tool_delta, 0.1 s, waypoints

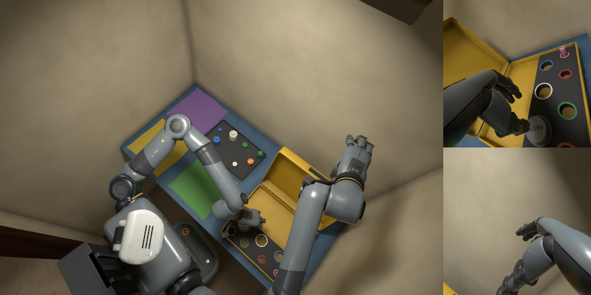R 352 696 294, 24 88 41, 46 -47 75, 96, tips 17 -13 122, 29 106 123, 6 107 125, -18 107 121. L 123 1152 175, 6 100 0, -100 6 7, 44, tips 16 -16 124, 26 -77 125, 6 -78 125, -13 -40 67. Camera 1261, 0 91 42, 100 0 0

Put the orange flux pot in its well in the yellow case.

R500500501500500500500t500500500i500500500m500500500r500500500 L443528501498499490499t500500500i500500500m500500500r500500500
